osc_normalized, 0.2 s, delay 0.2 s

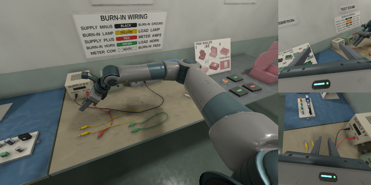R 612 93 109, 27 64 -72, 92 -38 0, 29. L 442 520 327, 91 -41 -7, -41 -90 -11, 128. Base. Head -22 40. Camera 133 -30 542, 71 -28 -65, -37 -93 0

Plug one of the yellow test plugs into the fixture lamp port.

[-0.092, -0.004, -0.021, 0.002, 0.009, 0.195, 0.55, 0.000, 0.000, 0.000, 0.000, 0.000, 0.000, -1.00, 0.000, 0.000, 0.000, 0.000, 0.000]
